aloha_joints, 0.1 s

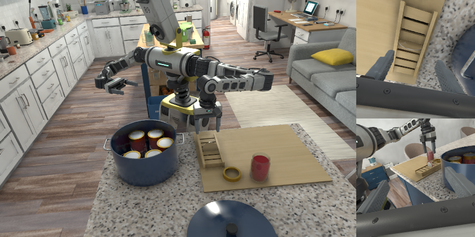R joints 22 65 -31 126 -28 53 -81, 297 -90 1130, -15 99 0, 99 15 1, 104. L joints 107 94 -95 121 -85 100 -109, 309 409 1062, 1 0 -100, 70 -72 0, 77. Torso joints 464. Base. Camera 1036 888 1664, -64 -56 -53, -63 78 -7
[1.870, 1.649, -1.665, 2.116, -1.488, 1.752, -1.894, 0.70, 0.377, 1.142, -0.544, 2.201, -0.493, 0.930, -1.417, 0.95, 0.464, 0.000, 0.000, 0.000]

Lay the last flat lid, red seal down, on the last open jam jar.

[1.857, 1.696, -1.667, 2.139, -1.501, 1.750, -1.935, 0.70, 0.378, 1.141, -0.545, 2.201, -0.493, 0.929, -1.417, 0.95, 0.464, 0.000, 0.000, 0.000]
